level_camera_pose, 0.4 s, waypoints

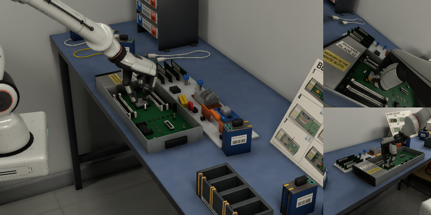R -93 887 1640, 0 100 1, 91 -1 41, 6, tips 21 47 177, 22 83 179, 10 64 89, -15 61 79, -31 60 72. Base. Camera 1805, -1 49 87, 100 2 0
R477722660500600501591499541006t500500500i500500500m500500500r500500500l500500500 B500500500

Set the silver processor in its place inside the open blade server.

R477722660500600501591499541005t500499499i499504499m499499509r500498508l501497507
